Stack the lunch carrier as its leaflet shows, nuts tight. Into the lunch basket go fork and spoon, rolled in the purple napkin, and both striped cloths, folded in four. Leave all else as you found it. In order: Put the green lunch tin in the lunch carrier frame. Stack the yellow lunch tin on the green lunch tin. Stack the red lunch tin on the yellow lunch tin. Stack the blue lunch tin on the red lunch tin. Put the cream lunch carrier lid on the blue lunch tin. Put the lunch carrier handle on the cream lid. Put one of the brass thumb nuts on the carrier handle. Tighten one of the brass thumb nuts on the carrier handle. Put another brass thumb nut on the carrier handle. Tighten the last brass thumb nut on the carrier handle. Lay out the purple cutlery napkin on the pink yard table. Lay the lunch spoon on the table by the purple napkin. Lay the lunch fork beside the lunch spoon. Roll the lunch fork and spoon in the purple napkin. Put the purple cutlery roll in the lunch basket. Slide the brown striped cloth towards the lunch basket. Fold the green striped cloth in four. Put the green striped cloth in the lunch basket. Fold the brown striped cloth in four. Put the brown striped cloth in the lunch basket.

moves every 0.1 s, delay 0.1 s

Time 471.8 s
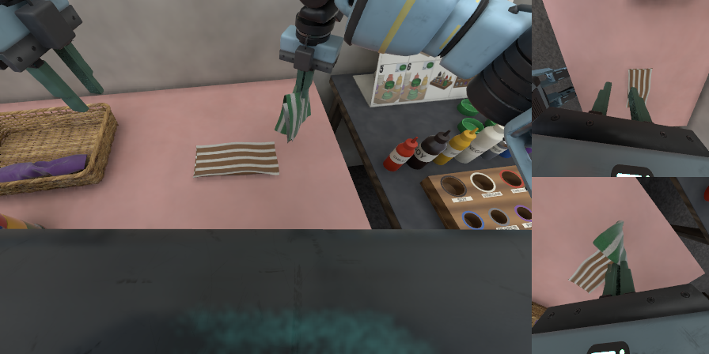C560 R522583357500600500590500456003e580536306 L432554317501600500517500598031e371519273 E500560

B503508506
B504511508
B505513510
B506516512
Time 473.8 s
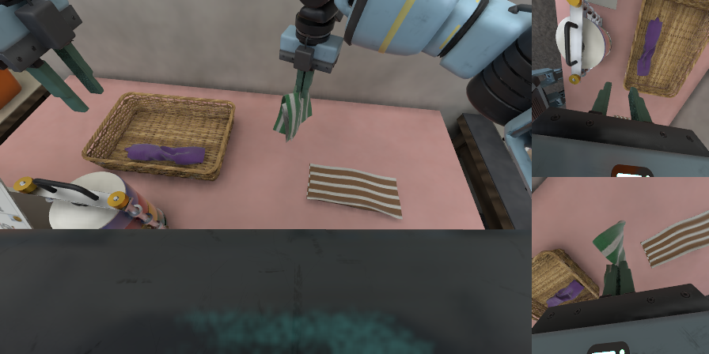C560 R522583357500600500590500455003e579536306 L432554317501600500517500598031e371519273 E500560

B514539529
B513539528
B513538528
B513537527
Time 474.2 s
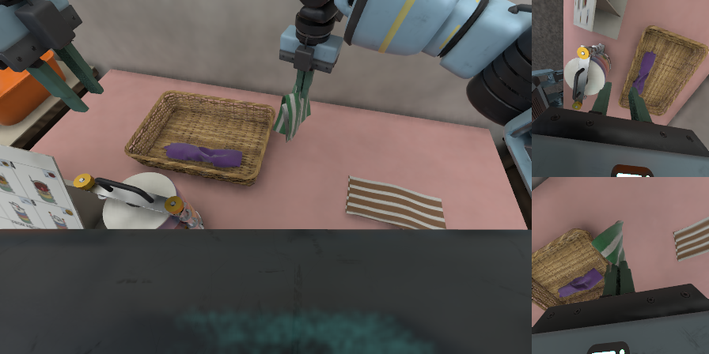C560 R522583357500600500590500455003e579536306 L432554317501600500517500598031e371519273 E500560

B513536527
B512534526
B512533525
B511531523
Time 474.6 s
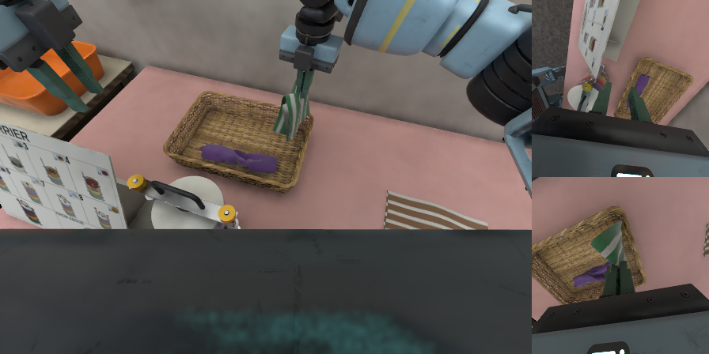C560 R522583357500600500590500455003e580536306 L432554317501600500517500598031e371519273 E500560

B511529521
B510527520
B509526519
B508523517
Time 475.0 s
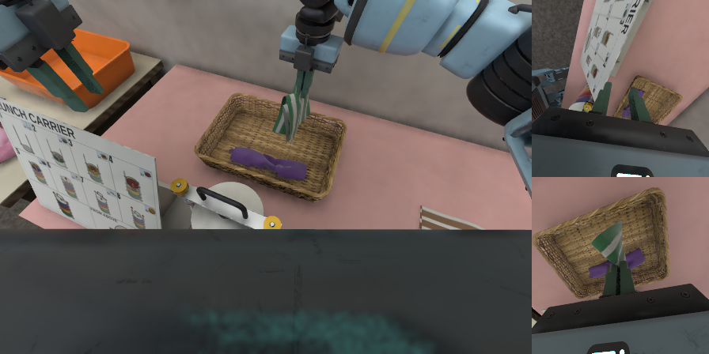C560 R522583357500600500590500455003e580536306 L432554317501600500517500598031e371519273 E500560

B507520515
B507518513
B506515511
B505512509
